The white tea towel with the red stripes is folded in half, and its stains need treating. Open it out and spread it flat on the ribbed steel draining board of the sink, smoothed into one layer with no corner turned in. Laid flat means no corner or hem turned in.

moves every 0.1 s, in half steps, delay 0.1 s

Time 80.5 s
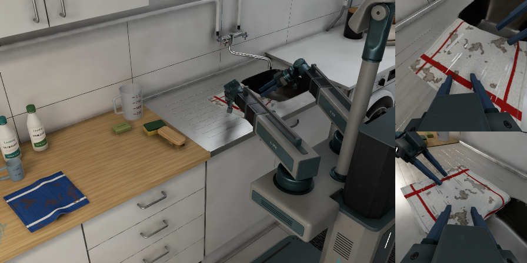C533 R582757733422562502502500600048e636718707 L549765715513574566598500481044e549718650

hold
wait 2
R499500499
hold
hold
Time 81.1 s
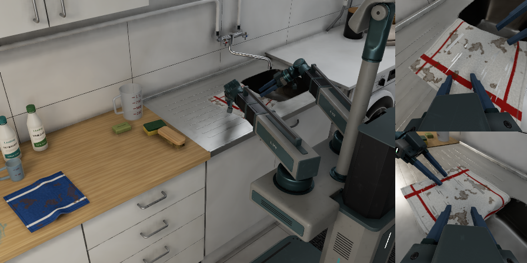C533 R582757733422562502502500600048e636718707 L549765715513574566598500481044e549718650

hold
R499498501499500501500 L494500495
R496496504 L487500488
R496494507 L478500479
R495494509500498503500 L471500475
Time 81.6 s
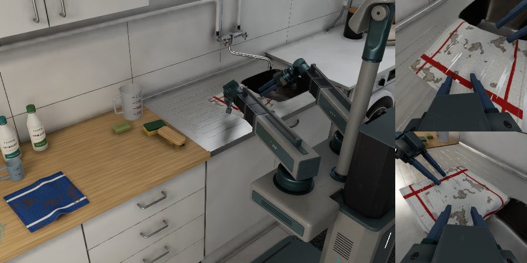C533 R582757734421562501502500600048e635718708 L547765714513574566598500481044e548718649

R495494509 L467500474
R495494511500500503500 L462500470
R495492511500500503500 L461500469
R495492511500500503500 L461500469
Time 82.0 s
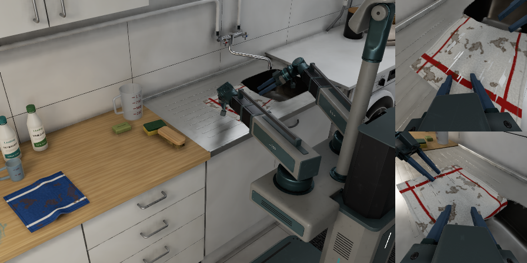C533 R580756737420560501501500600048e635718711 L540765708513574566598500481044e543718644

R495492511500498503500 L462500467
R493492513500498503500 L461500469
R493492513500500503500 L462500470
R493492510500500503500 L460500470
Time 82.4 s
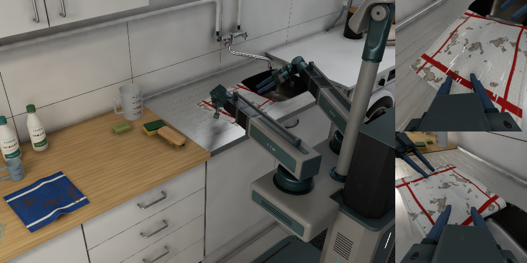C533 R579755740419558500500501600048e635718715 L532765702513574566598500481044e536718639

R493492510 L460500470
R493492513500498503500 L458500471
R493492513 L457500473
R495492511500500503500 L457500476
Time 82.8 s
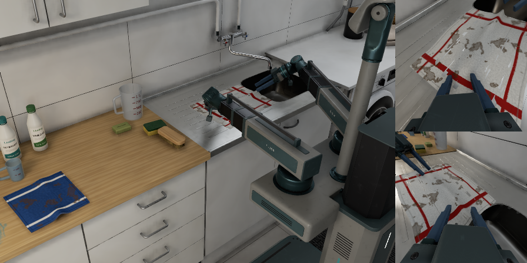C533 R578754743417556499499501600048e634718718 L523765696513574566598500481044e529718634

R495492511 L456500480
R495492511500500503500 L454500482
R493492513 L454500482
R493492513500498503500 L454500482
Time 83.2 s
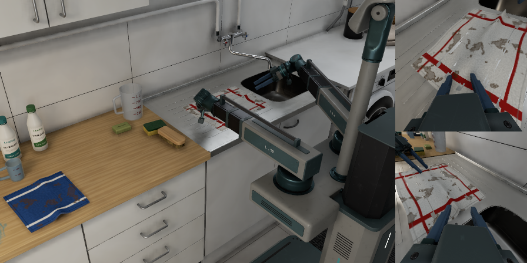C533 R577753745416555499499501600048e633718721 L513765692513574566598500481044e521718631

R495492511 L454500484499502499500
R495492511500500503500 L454500484
R493492510 L457500487499502501500
R495492509500500503500 L461500488499504501500
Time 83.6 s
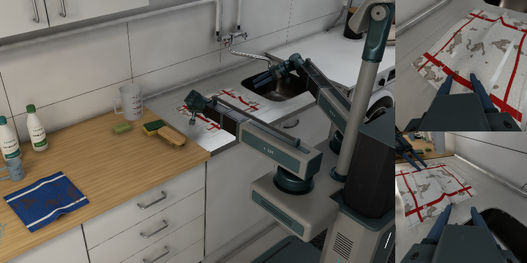C533 R575751748415553498498501600048e633718724 L504765689514574566598500479044e513718628

R496494507 L469500492
R499494504501500501500 L477500495
R499496501 L487500496
hold
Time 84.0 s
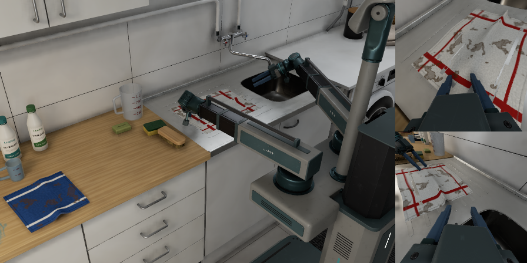C533 R575751750414552498498500600048e633718726 L498765688515574566598500478044e506718628

hold
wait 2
R490498490500494500503
R478498479500486500500
R467498471500478500500
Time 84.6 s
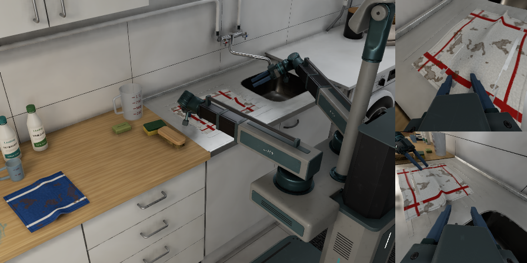C533 R573751749415552496495500600048e632718727 L498765687515574566598500478044e506718628

R458498463501474499500
R454500459501470499500
R451502456500466497500
R451506459501464496500
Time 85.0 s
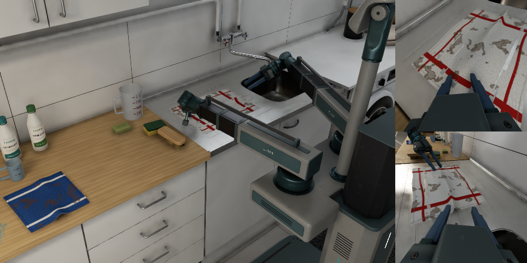C533 R563751741418553478474500597051e623718729 L498765687515574566598500478044e506718628

R454508462503464494500
R459512464504466493500
R465518470505468489500
R475528477508478486500
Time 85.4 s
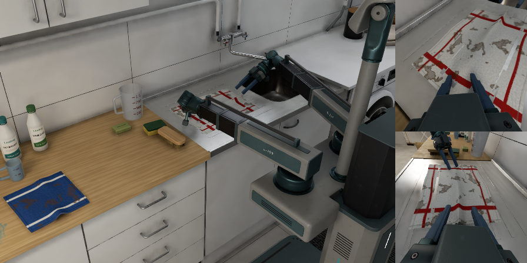C533 R554754733429557459450500586051e608718734 L498765687515574566598500478044e506718628

R483534484512488481500
R491530489512494484500
R496522496510498487500
R500512500
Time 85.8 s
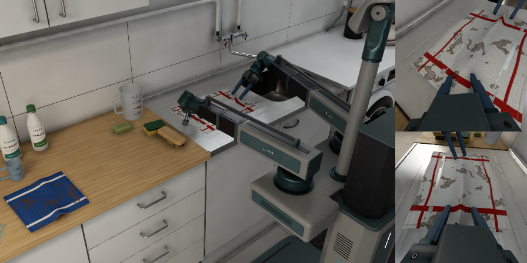C533 R550761730441568458442500581051e598718733 L498765687515574566598500478044e506718628

hold
hold
hold
R500500497501500499500
R500504497503500497500
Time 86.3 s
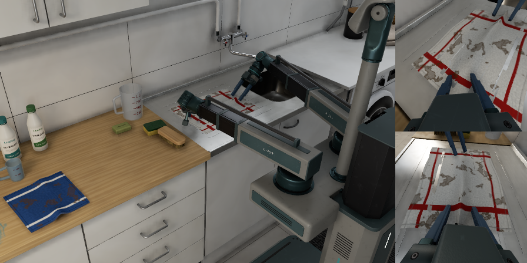C533 R550762730442570459442500582051e597718733 L498765687515574566598500478044e506718628

R500508497504500496500
R501508499504500493500
R500508500504500493500
R500508500505500494500
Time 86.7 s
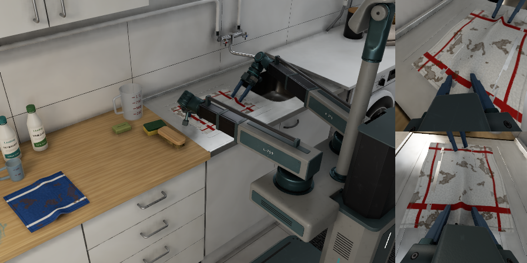C533 R550764730445574461442500581051e595718732 L498765687515574566598500478044e506718628

R501498499500500500497 L500498500500500500500
hold
hold
R499498499500500500509
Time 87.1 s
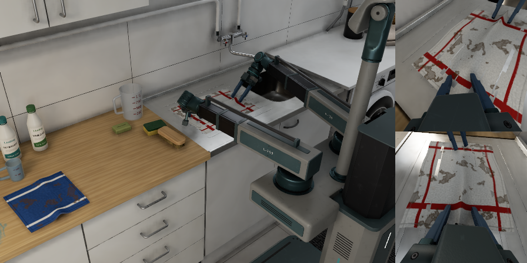C533 R550765730445574461442500581050e595718732 L498765688515574566598500478044e506718628

hold
hold
R501500499501500499500
hold
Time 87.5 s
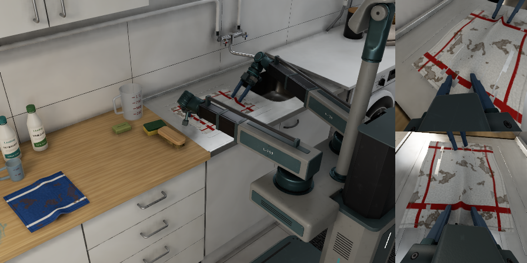C533 R550765730445574461442500581050e595718732 L498765688515574566598500478044e506718628

L501498499
hold
hold
hold
hold
R501498499500500500500
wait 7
R501498499500500500506
hold
hold
hold
hold
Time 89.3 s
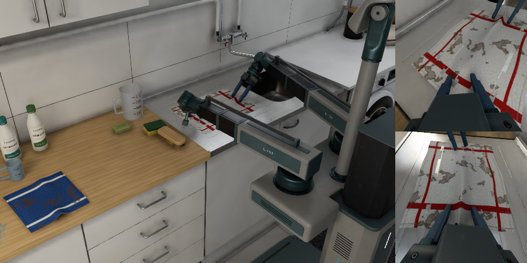C533 R550765730445574461442500581052e595718731 L498765688515574566598500478044e506718628

hold
R501498499500500500506
hold
R501498499500500500506
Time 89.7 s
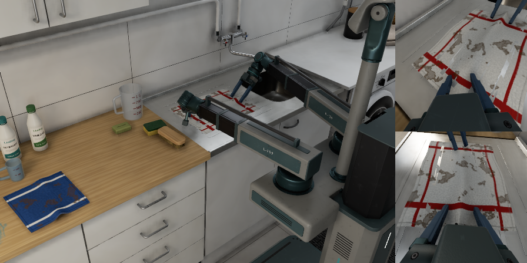C533 R550765730445574461442500581061e595718731 L498765688515574566598500478044e506718628

hold
R500498500500500500507
hold
hold
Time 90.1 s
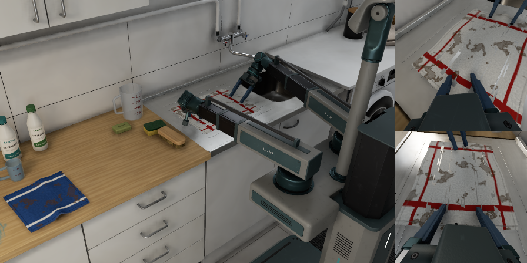C533 R550765730445574461442500581074e595718732 L498765688515574566598500478044e506718628

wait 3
R501490499497500503500 L501490499506500500500
R500480497493500510500 L501478499513500498500
R500466497489500514500 L501464499520500494500
R503456497486502520500 L501454496525500494500
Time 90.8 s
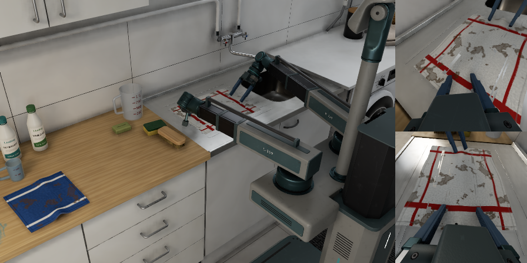C533 R550762730442570458442500581074e596718732 L498762688516569570598500478044e506718626

R511446497485506524500 L504448493528498494500
R522442494484512526500 L508444486530498495526
R532444492485518524500 L513444477528498494500
R541448492488524522500 L513448471525496494500
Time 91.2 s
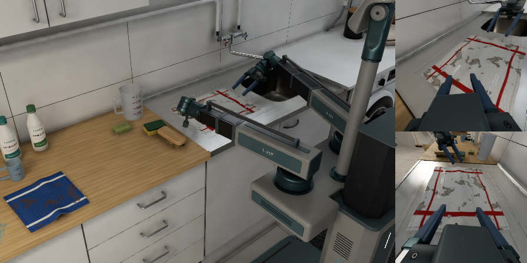C533 R553751729428553455447500585074e605718734 L499751685518552583598500479044e506718617

R549452492489526520500 L516452466524496495500
R555452491491528521500 L516452460523498497500
R562452490494528521500 L513452449523500497500
R570454489494528521500 L510454440521502495500
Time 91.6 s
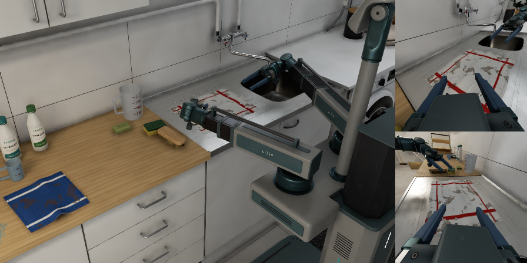C533 R565741728412537469466500594074e623718725 L502741677518536591598500481070e510718605

R573458489495526517500 L504458435518504495500
R572464491496522516500 L501464435516504498500
R556472493499516513500 L501474446513504498500
R541480495500512508500 L502482460507504498500
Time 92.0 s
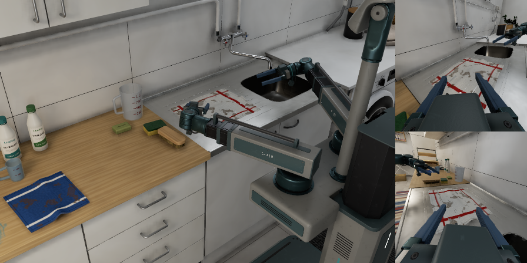C533 R580733726404524485484500599074e641718712 L503733663521524595598500479070e511718592

R523490497 L499490480504502498500
hold
R500498500500500500500
hold
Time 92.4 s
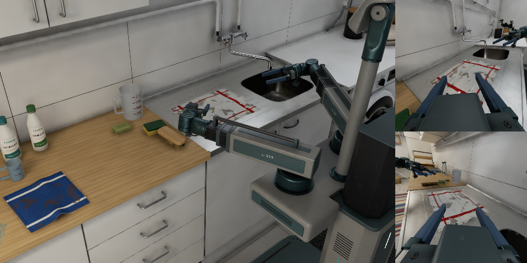C533 R584732726403522488488499599074e647718708 L503732660522521595597500477070e511718587

hold
hold
hold
hold
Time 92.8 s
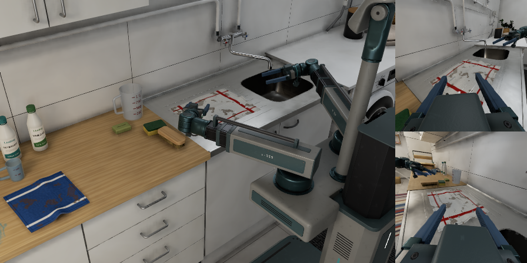C533 R584732726403522488488499599074e647718708 L503732660522521595597500477070e511718587

hold
hold
hold
hold
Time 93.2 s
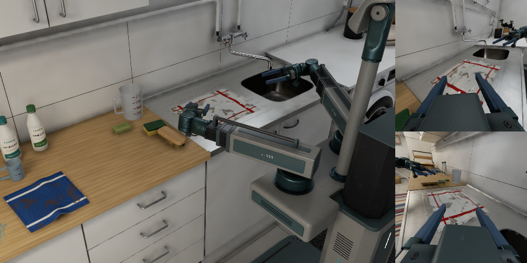C533 R584732726403522488488499599074e647718708 L503732660522521595597500477070e511718587

done
